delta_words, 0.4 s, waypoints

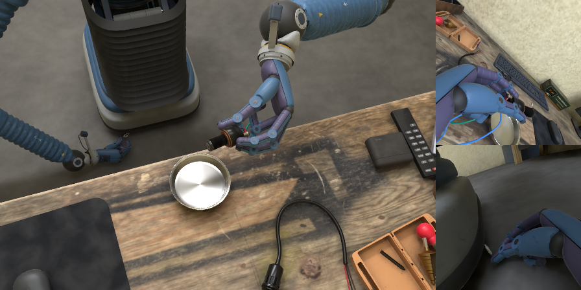R -301 1645 857, 30 52 80, 94 0 -35, 5, tips 17 28 144, 15 60 142, 6 35 82, -9 31 70. L 65 632 356, -75 9 -66, -66 -21 72, 27, tips 14 -24 146, 24 -65 143, 5 -68 143, -9 -36 57. Camera 1658, 5 89 46, 100 -6 0

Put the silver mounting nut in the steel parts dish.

R right 2 away 8 tipaway 0 close 1t498495498i500500500m500500501r500500500 L down 1 cw 1 close 14t503467496i498515495m500523489r500500500
